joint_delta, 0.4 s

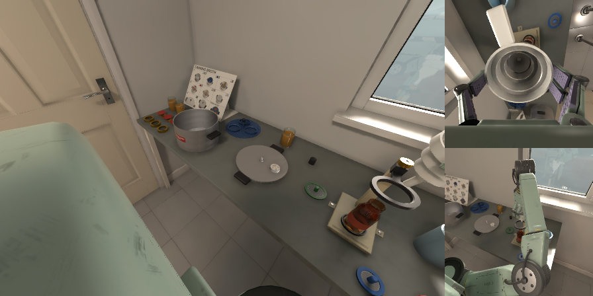R joints 75 117 -56 92 -59 103 134, 664 -117 362, 24 12 -96, -96 21 -21, 106. Torso joints 608. Base. Camera 217 59 547, 55 53 -65, 69 -72 0

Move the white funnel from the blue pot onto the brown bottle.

R494495497517504505575485 B500500500
